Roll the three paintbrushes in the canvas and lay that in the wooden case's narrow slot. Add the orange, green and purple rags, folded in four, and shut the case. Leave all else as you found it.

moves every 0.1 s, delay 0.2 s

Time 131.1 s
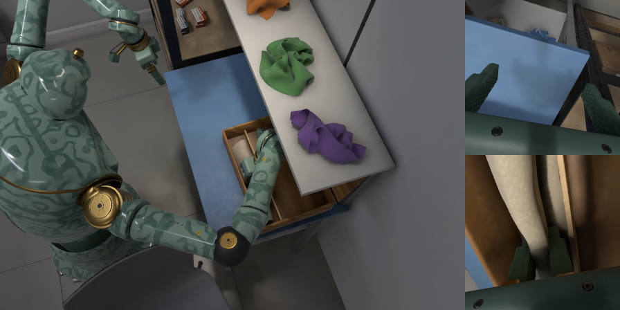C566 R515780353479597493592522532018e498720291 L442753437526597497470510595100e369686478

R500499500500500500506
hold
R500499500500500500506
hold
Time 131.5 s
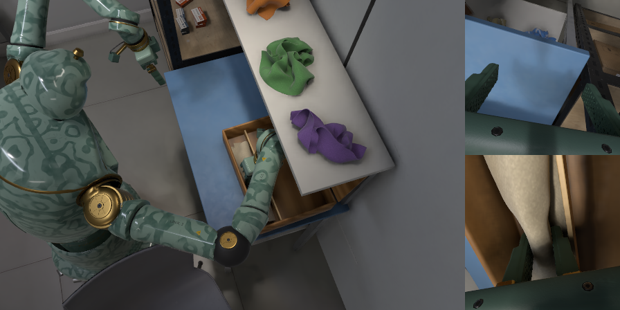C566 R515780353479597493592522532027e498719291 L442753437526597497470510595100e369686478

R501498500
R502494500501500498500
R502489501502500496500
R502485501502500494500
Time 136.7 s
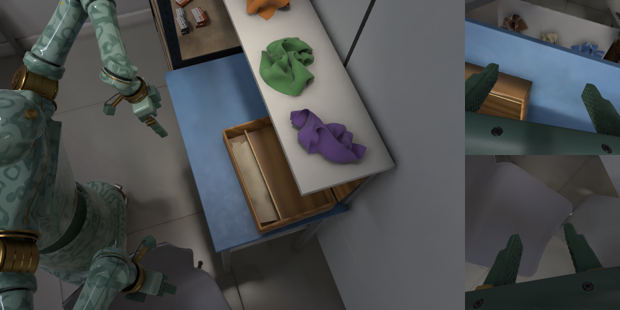C566 R456752271536593490590462480050e400714215 L449743387532594491471519594100e403688458

L501488509497482499500e499502502
L501489509497482499500e499501501
L501489509498483498500e497498501
L500488509498483498500e498499501
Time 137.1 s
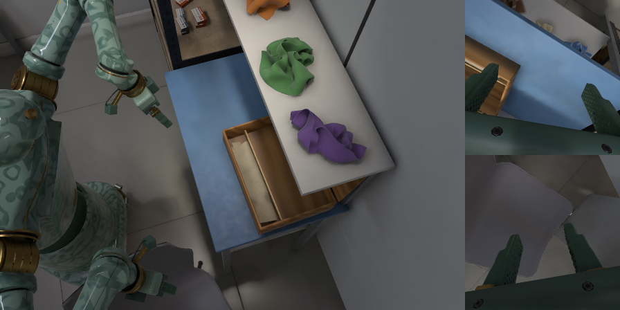C566 R456752271536593490590462480050e400714215 L449738391535594496448523582100e402688459

L501486510496483497500e498504505
L503485510494484496500
L504484510493485495500
L504483510493485494500
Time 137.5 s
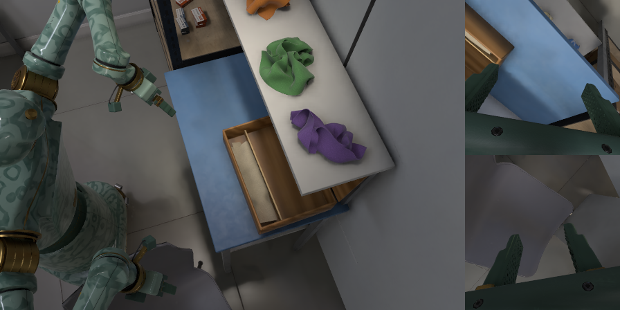C566 R456752271536593490590462480050e400714215 L450733394538592501430528566100e401689460

L504483511493485494500e494504506
L504483511493485494500e497506505
L504483511494486494500e496504505
L504483511494486495500
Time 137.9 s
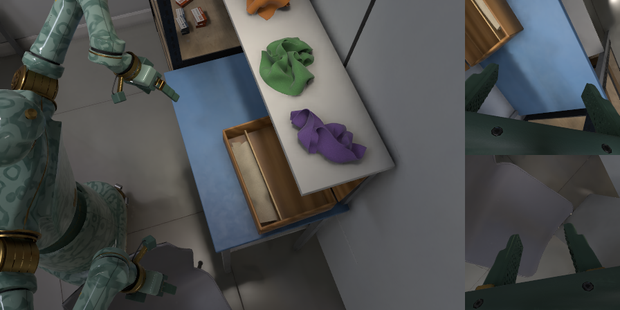C566 R456752271536593490590462480050e400714215 L452726399545589501420540545100e398690463

L504483511493485495500
L504484510493485494500e497502503
L504483511493485494500e499504503
L503483511493485495500e498502502
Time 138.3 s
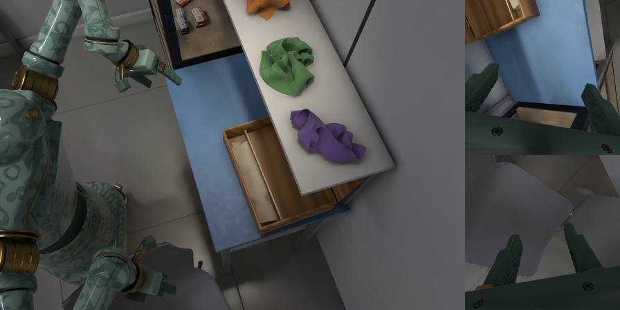C566 R456752271536593490590462480050e400714215 L454720403551586502416549523100e396691465

L503483511493485495500
L504483511494485494500
L504483511494485494500e499499500
L504483511493485494500e501502501
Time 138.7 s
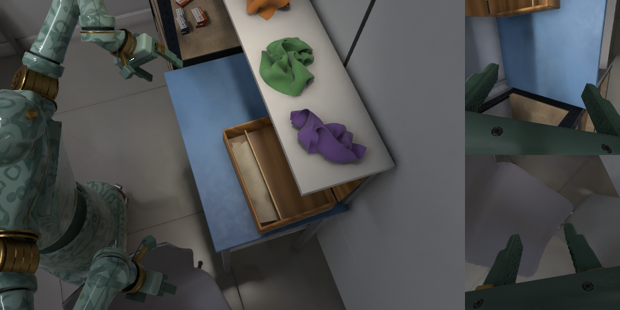C566 R456752271536593490590462480050e400714215 L456713408557582505418557499100e395692466

L506482511491486494500e500503502
L507481511490486493500
L508481512490487492500
L508481512489487492500
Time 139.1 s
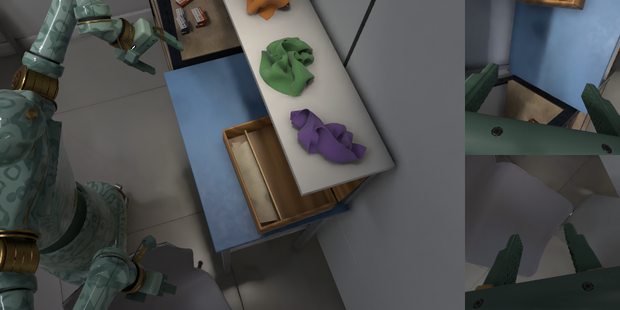C566 R456752271536593490590462480050e400714215 L458706413562578509425562475100e395692467

L508481512489487492500
L508481511489487492500
L509480511489487492500
L508480511489487492500
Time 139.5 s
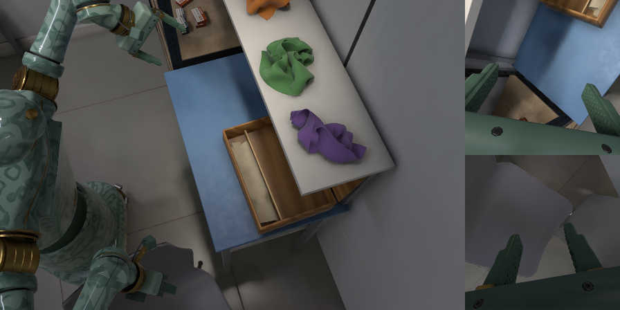C566 R456752271536593490590462480050e400714215 L462698417568573509439563452100e394692468

L508480512490486492500
L508481512490486492500
L508481512489487492500
L508481512489487492500
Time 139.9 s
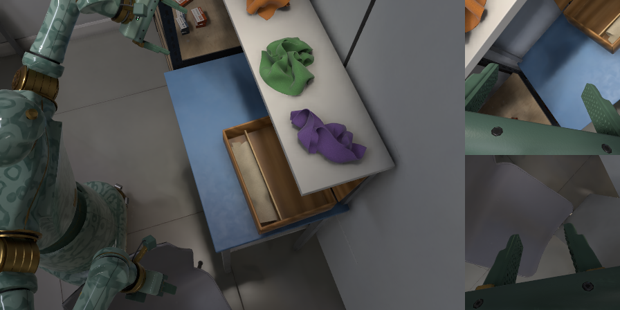C566 R456752271536593490590462480050e400714215 L465690422573567512457559432100e393692467

L508480513489487492500
L508480512489487492500
L510481510489488491500
L513482509488490490500
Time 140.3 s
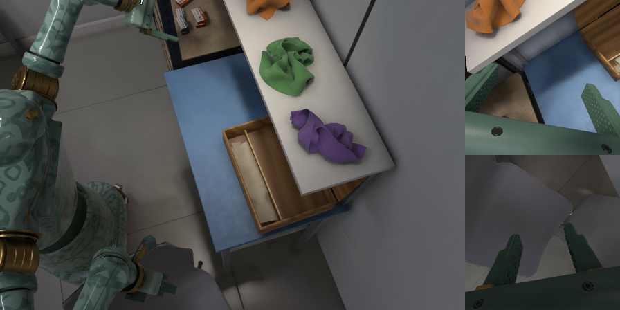C566 R456752271536593490590462480050e400714215 L469682427577561516478550416100e394691467

L514483508488491490500
L514483509488491489500
L514483508488491489500
L514483508488491489500
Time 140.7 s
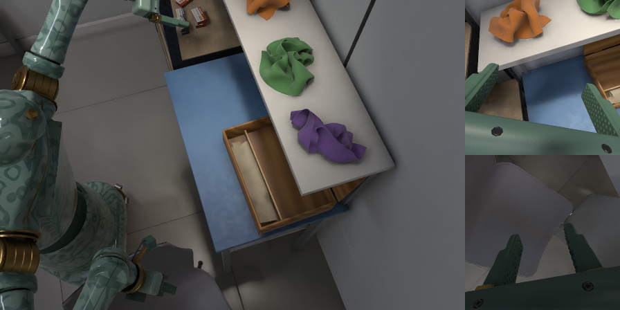C566 R456752271536593490590462480050e400714215 L474675431582554518497536407100e396691465

L514483508488491489500
L514482508487491489500
L514483509487491490500
L513483508489492490500
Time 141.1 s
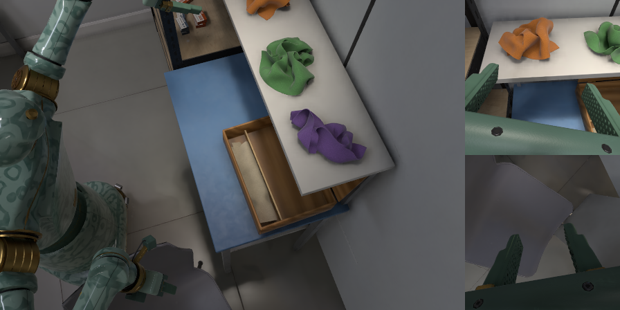C566 R456752271536593490590462480050e400714215 L481668435587545521514518403100e399692464

L508490505493495494500
hold
hold
hold
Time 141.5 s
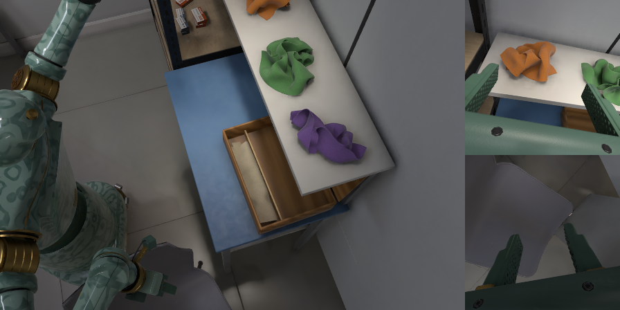C566 R456752271536593490590462480050e400714215 L486662438589538524526500403100e402692462

L507506510500497501487
L515512520499494503473
L519517525498493504500e503501499
L519517524498494505487e501498498
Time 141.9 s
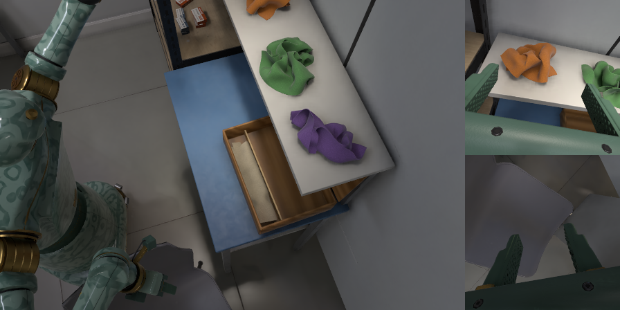C566 R456752271536593490590462480050e400714215 L487663439589538525527500404098e402692462

L517515524499494504500e503498497
L517515523499494504500
L511510515
hold
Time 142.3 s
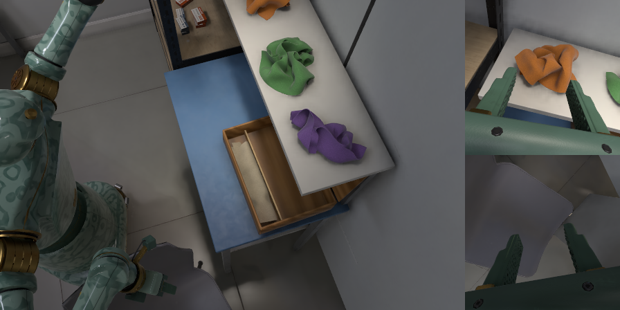C566 R456752271536593490590462480050e400714215 L495670449583545532536500407060e404692461

hold
hold
hold
hold
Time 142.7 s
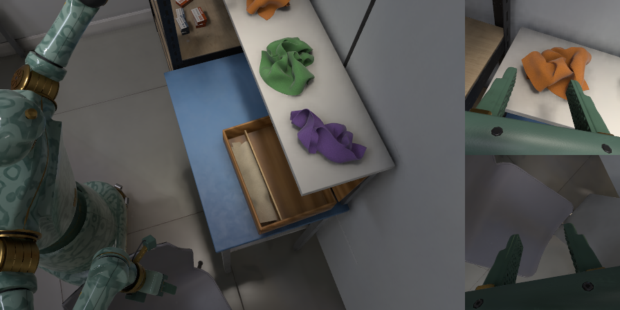C566 R456752271536593490590462480050e400714215 L498672453581547534539500408060e405693460

L504506492499501503496
L509513484498503506493
L512517480497505508500
L511517480497505508497
L511517480497505508500
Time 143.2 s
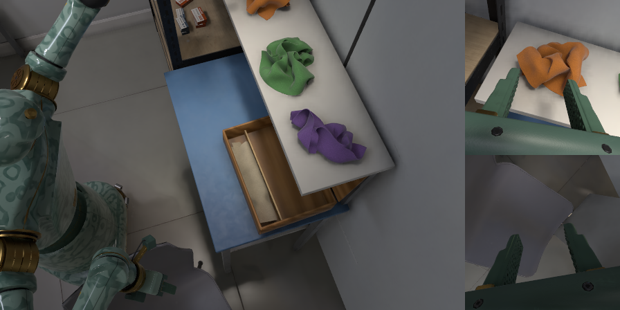C566 R456752271536593490590462480050e400714215 L500675450580550532537500407053e407693459

L511516481497505507500
L512515489498503505500
L512513497
L513512501499500501500
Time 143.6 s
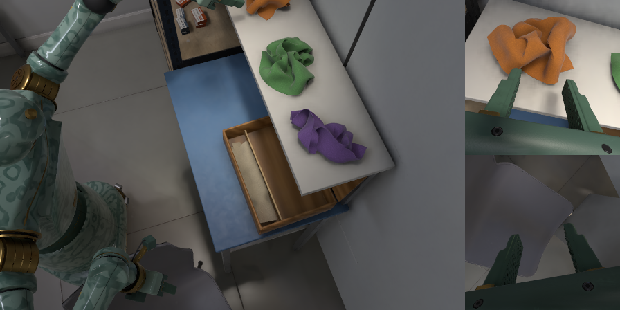C566 R456752271536593490590462480050e400714215 L505682442576561524530500405050e412693454

L513512501499500501500
L513512501500500502500
L512511501
L507506501
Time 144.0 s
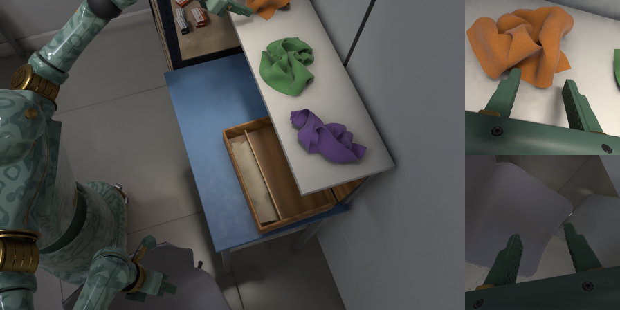C566 R456752271536593490590462480050e400714215 L511688441574563523530500404050e416695451

L502501501499500500500
hold
hold
hold
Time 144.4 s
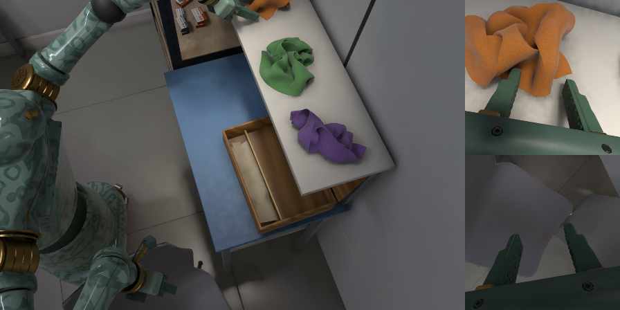C566 R456752271536593490590462480050e400714215 L514691441573564523530500404050e418696449

L499500500500500500460
L499499500500500500460
L499499500500500500460
L499499500500500500480
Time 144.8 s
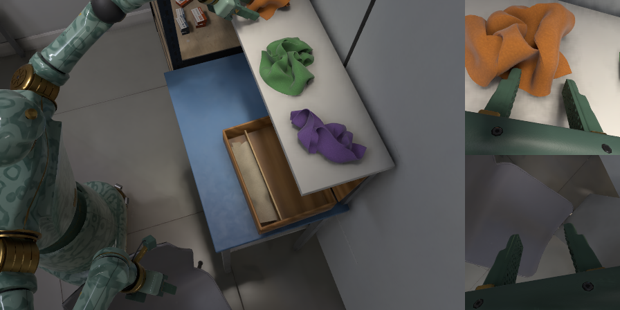C566 R456752271536593490590462480050e400714215 L514691441573565522529500404036e418696449

hold
hold
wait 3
L498488499501500499500
L496476499501500498500
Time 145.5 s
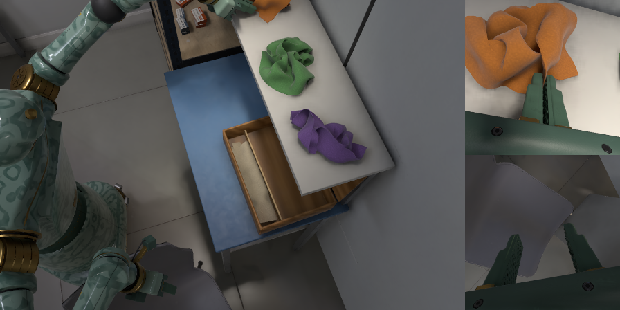C566 R456752271536593490590462480050e400714215 L514691441573565522529500404003e418696449

L495470498501500497500
L494471498501500497500
L489470497501500496500
L482468495501500496500
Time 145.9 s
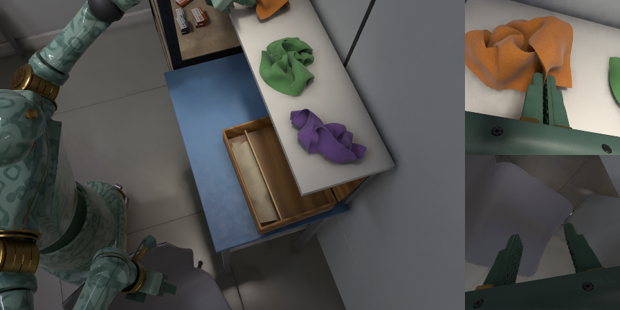C566 R456752271536593490590462480050e400714215 L513684441574563523529500404003e417692446

L478467494502499495500
L478467494502500495500
L478467493502500496500
L478469493501500496500
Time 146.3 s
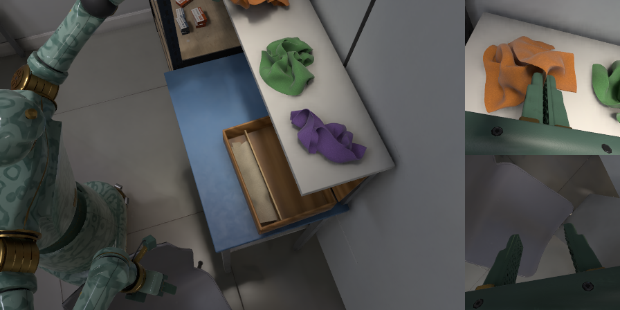C566 R456752271536593490590462480050e400714215 L507671439578558524530500404003e414686446

L474479492501501497500
L471490492500502499500
L469495493500502500500
L469496492500502501500
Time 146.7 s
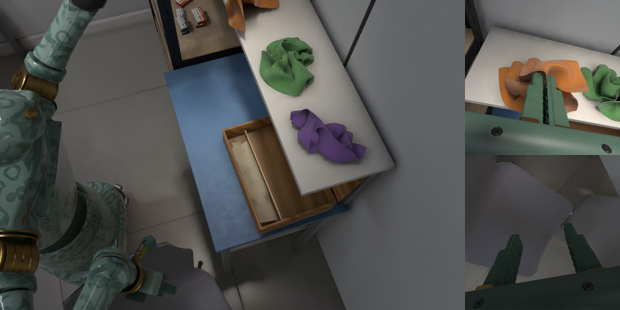C566 R456752271536593490590462480050e400714215 L498659436581553525529500404003e408681447

L468496491500503501500
L469497491499503501500
L473504493499503502500
L478511494499504503500
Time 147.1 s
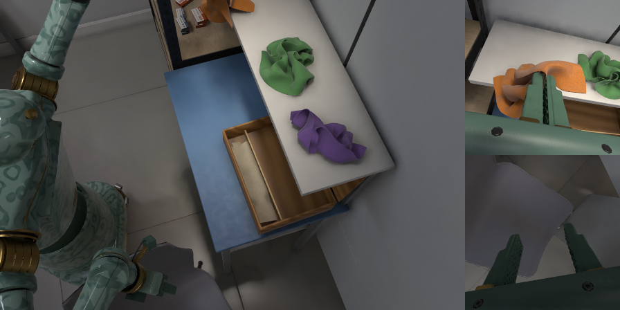C566 R456752271536593490590462480050e400714215 L485658433582553522526500403003e401680453

L481515495499504503500
L481516495499504503500
L480516494499504504500
L481516495500504504500
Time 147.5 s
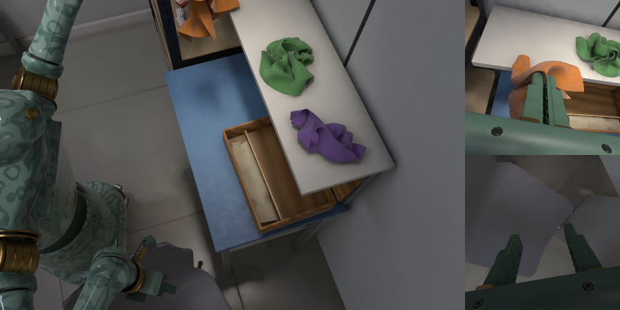C566 R456752271536593490590462480050e400714215 L475661430582555517521500402003e396682458

L487517496500504504500
L493519498499504504500
L496519499499503504500
L495519499499503503500
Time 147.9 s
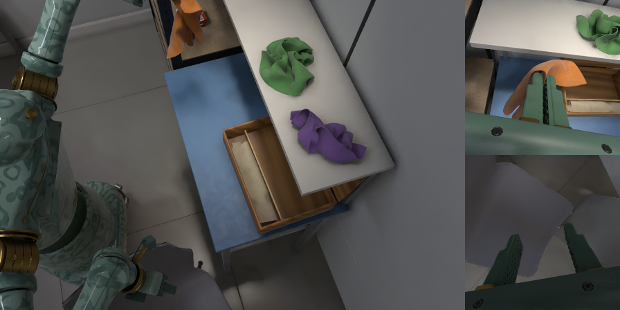C566 R456752271536593490590462480050e400714215 L468668428580559513516500401003e393686463

L495519498500503503500
L496518499500503503500
L498511499
L498503500499501501500
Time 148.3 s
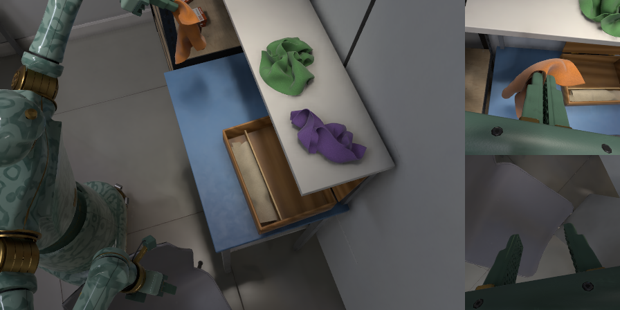C566 R456752271536593490590462480050e400714215 L466676428577563509511500401003e393690467

hold
L499499500
hold
hold
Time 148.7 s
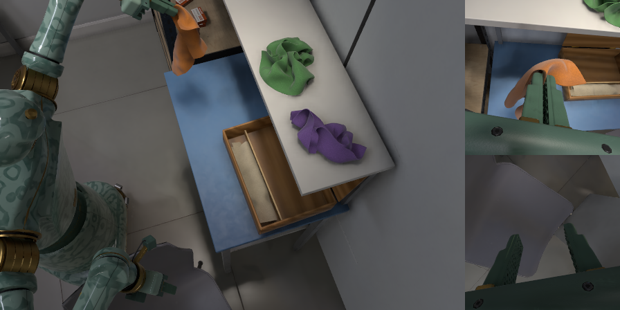C566 R456752271536593490590462480050e400714215 L466679428576564507509500400003e392692468

hold
hold
hold
hold
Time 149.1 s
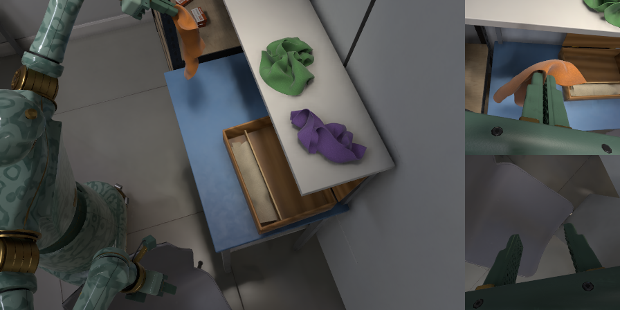C566 R456752271536593490590462480050e400714215 L466679428576564507509500400003e392692468

hold
hold
hold
hold
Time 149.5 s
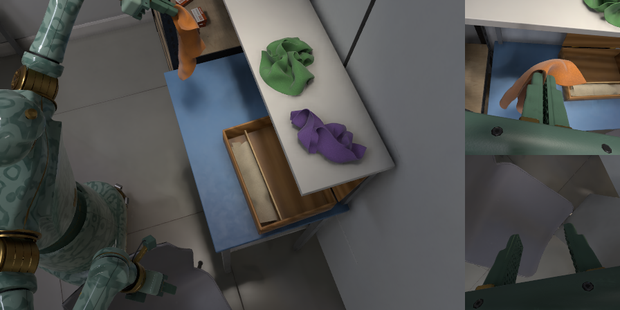C566 R456752271536593490590462480050e400714215 L466679428576564507509500400003e392692468

hold
hold
hold
hold
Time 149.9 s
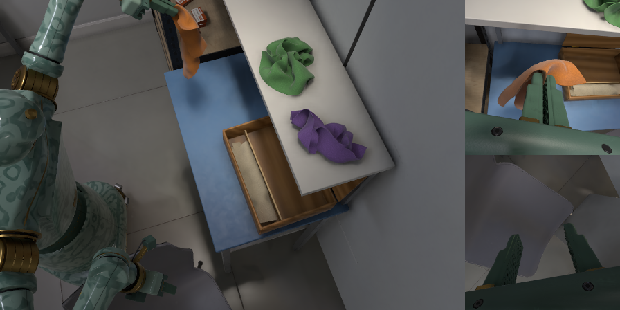C566 R456752271536593490590462480050e400714215 L466679428576564507509500400003e392692468

hold
hold
hold
hold
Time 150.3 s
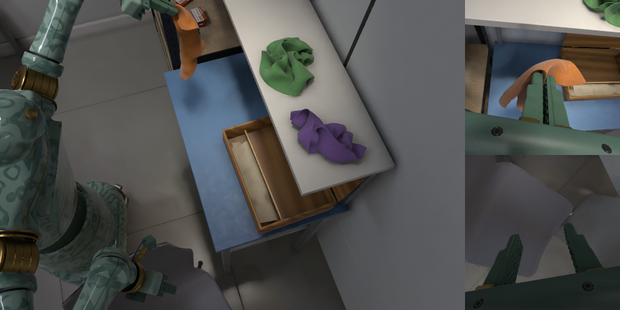C566 R456752271536593490590462480050e400714215 L466679428576564507509500400003e392692468

hold
hold
hold
hold
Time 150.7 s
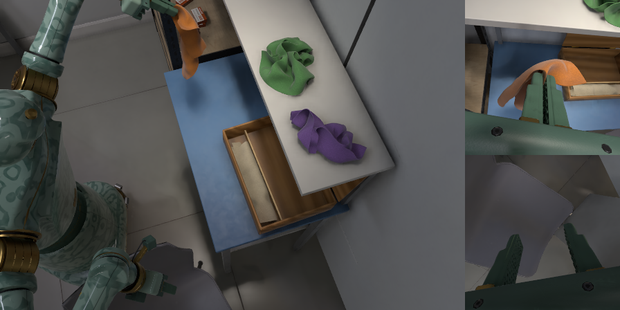C566 R456752271536593490590462480050e400714215 L466679428576564507509500400003e392692468

hold
hold
hold
hold
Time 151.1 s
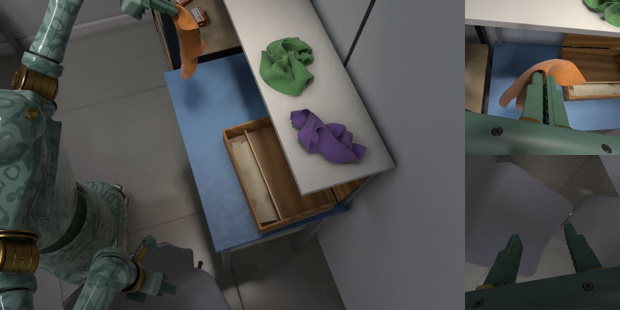C566 R456752271536593490590462480050e400714215 L466679428576564507509500400003e392692468

hold
hold
hold
hold
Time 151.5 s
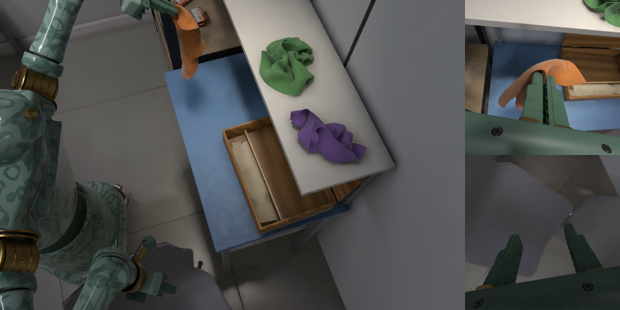C566 R456752271536593490590462480050e400714215 L466679428576564507509500400003e392692468

hold
hold
L500499499
L501499497500501500500 B500501502
L502500494 B500501504
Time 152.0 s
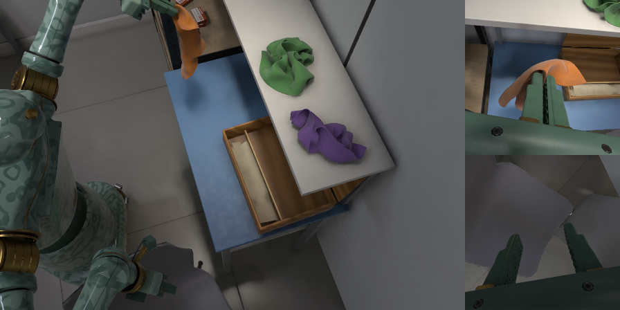C566 R456752271536593490590462480050e400714215 L466679428576564507509500400003e392692468

L503500492500502500500 B500502506
L504500489 B500503508
L505499486500502500500 B500504511
L506499484500503499500 B501505513
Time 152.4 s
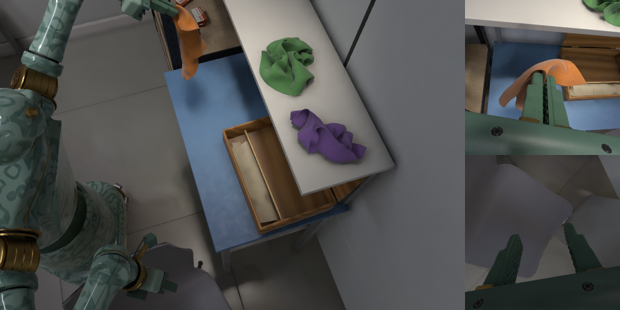C566 R457752273536593491591462481050e401714217 L466679427576564507509500400003e393691468

L507499481500503499500 B501506515
L509500478500504500500 B501507516
L510500476500504500500 B500507518
L510500474500504500500 B500507520
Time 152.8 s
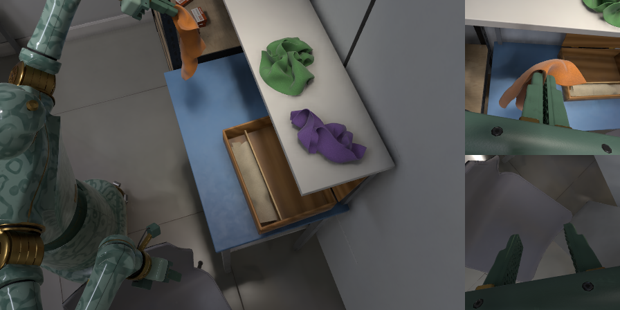C566 R459752280537593492591462484050e406714221 L466679428576564507509500400003e392690469

L511499472500504499500 B500508521
L511499471500505499500 B501509522
L512500470500505500500 B501509523
L513499470500505500500 B501509524
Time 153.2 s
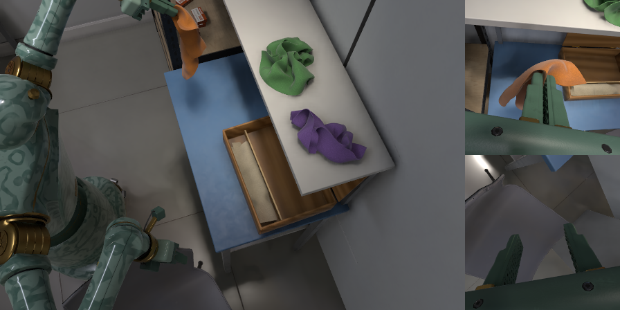C566 R463752290537593494592462489050e413714229 L466679427576564507509500400003e391688471

L513499468500505500500 B500509524
L512499467500505499500 B500509525
L512499468500505499500 B500509525
L513499468500505500500 B501510525
